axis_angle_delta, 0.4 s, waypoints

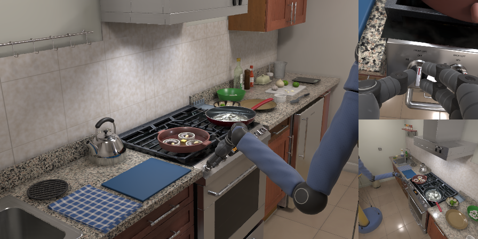R 581 -741 918, 44 -40 -80, -63 -78 4, 5, tips 0 -14 175, 15 14 178, -15 13 178. Base. Camera 868 1059 1780, -7 -94 -32, -100 8 -3

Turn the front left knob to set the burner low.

position: -0.1 0.0 0.1; rotation: -0.45 0.39 0.81 39.1; gripper: 0.0; thumb: 0.0 1.8 -0.8; index: 0.0 -1.6 -0.7; middle: 0.0 -1.5 -0.7
